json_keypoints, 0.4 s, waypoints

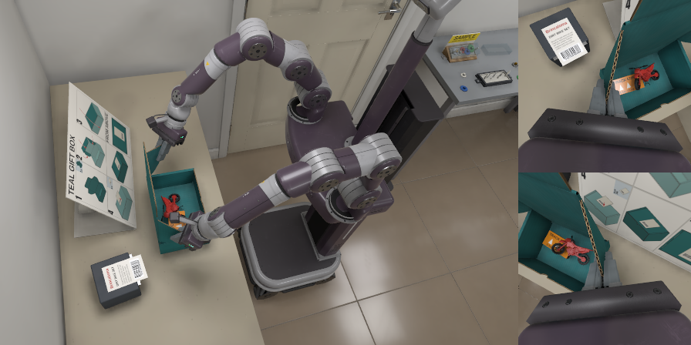R 579 -134 163, 45 32 -84, 57 -82 -1, 6. L 573 157 167, 49 -29 -82, -52 -85 -1, 6. Base. Camera 620 619 1270, -26 -48 -84, -95 28 14
{"right": {"points": [524.6, -171.4, 263.1, 571.1, -122.7, 162.9, 586.0, -144.4, 162.7]}, "left": {"points": [514.1, 191.0, 265.6, 565.7, 145.4, 166.4, 579.5, 167.8, 166.8]}, "base": [0.0, 0.0, 0.000]}

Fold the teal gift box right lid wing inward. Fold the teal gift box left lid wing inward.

{"right": {"points": [507.0, -133.7, 262.4, 568.0, -104.9, 162.7, 573.7, -124.1, 162.6]}, "left": {"points": [497.2, 154.1, 265.1, 561.4, 128.4, 166.5, 566.2, 147.8, 166.6]}}
